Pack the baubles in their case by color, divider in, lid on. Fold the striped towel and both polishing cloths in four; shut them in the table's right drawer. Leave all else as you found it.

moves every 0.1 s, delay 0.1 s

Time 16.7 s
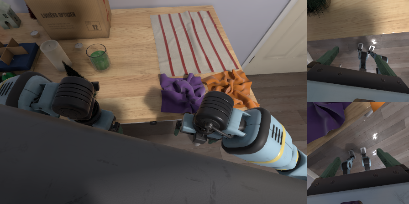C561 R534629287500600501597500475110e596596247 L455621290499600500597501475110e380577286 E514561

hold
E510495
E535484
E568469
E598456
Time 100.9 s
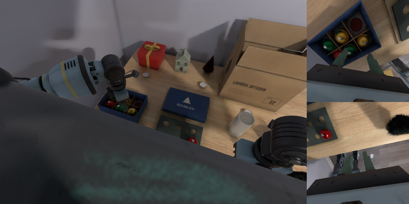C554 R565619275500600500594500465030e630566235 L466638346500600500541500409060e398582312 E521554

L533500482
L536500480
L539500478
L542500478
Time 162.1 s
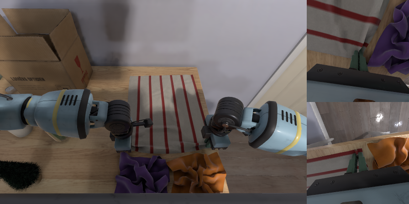C551 R552639309501600501504501400007e617578268 L473640307500600500504500400005e401562294 E500551

L500502500500500500495
hold
hold
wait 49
R500497499 L499497500
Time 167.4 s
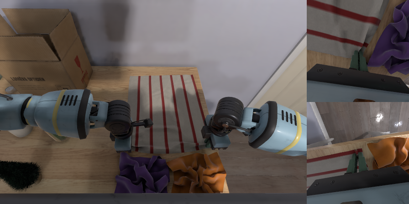C551 R552639309501600501504501400007e617578268 L473640307500600500504500400002e401562294 E500552

R500492499 L499492499
R500489499 L500488499
R500488498 L500488498
R500488498 L500488498
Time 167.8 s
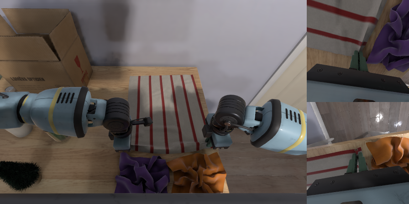C551 R552635309501600501504501400007e617577268 L473636306500600500503500400002e400560294 E500552

R500488499 L500488498
R500488499 L500488498
R501489499 L500490498e500491502
R500494499 L500494499e500493502
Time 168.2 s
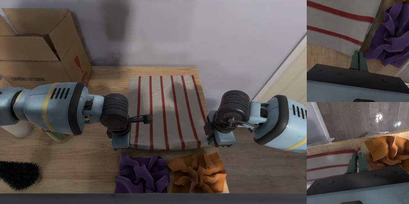C551 R553629308501600501504501400007e618575268 L473631305500600500504500400002e400557294 E500552

R500498499
hold
hold
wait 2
R500492497 L500492496
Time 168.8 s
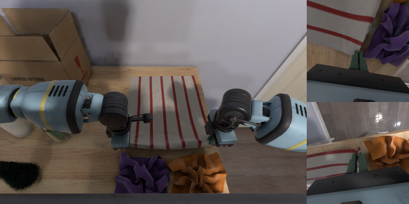C551 R552629308501600501504501400007e618575268 L473630305500600500504500400002e399556294 E500552

R500484493 L500484493
R500480492 L500480492
R500480491 L500480492
R500480492 L500480492
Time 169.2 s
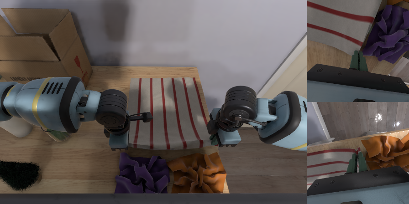C551 R552622305501600501504501400007e620572269 L473623302501600500503500400002e398553294 E500551

R500480492 L499480493
R500480492 L500480493
R500480492 L500480492
R499480493 L500480493
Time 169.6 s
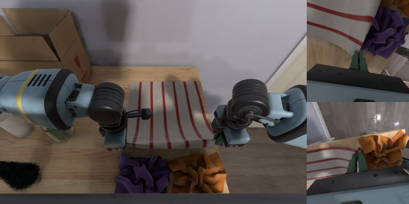C551 R552613301501600501504501400007e621569269 L473614299500600500504500400002e397548294 E500552

R500479493 L500480493
R500480492 L500480493
R500479492e504484503 L500479493e500485501
R500479493e505477505 L500479494
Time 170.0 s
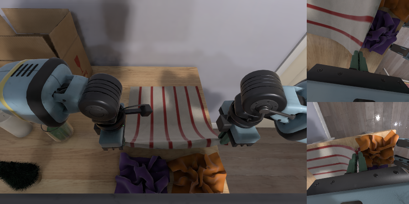C551 R552604298501600501504501400007e622564270 L473605296501600500504500400002e396543294 E500552

R500480494e505478504 L500480494
R500489496e503488502 L500489496
R500496498
L500500500
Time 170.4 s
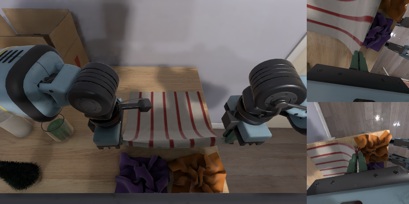C551 R552598296501600501504501400007e623559272 L473599294500600500504500400002e396540295 E500551

hold
hold
hold
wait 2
R500491499 L500492500
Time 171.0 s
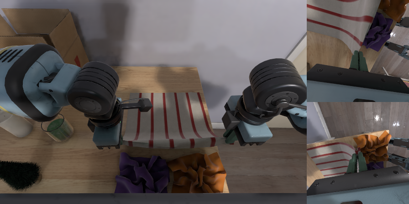C551 R552598296501600501504501400007e623559272 L473599294500600500504500400002e396540294 E500552

R500483498e501487503 L500483499
R500479497e502480504 L500479498
R500481497e502484503 L500482498
R500489498 L500489499
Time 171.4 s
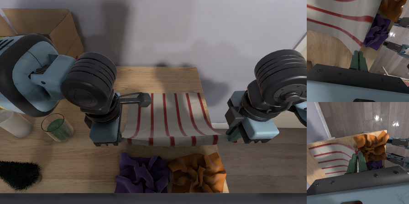C551 R552591295501600501504501400007e624552273 L473592294501600500503500400002e396536294 E500551

hold
L500500500
hold
hold
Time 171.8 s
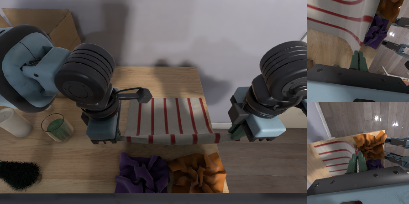C551 R552589294501600501504501400007e624552273 L473590294500600500504500400002e396535294 E500552

hold
hold
hold
hold
R500501508 L500502509
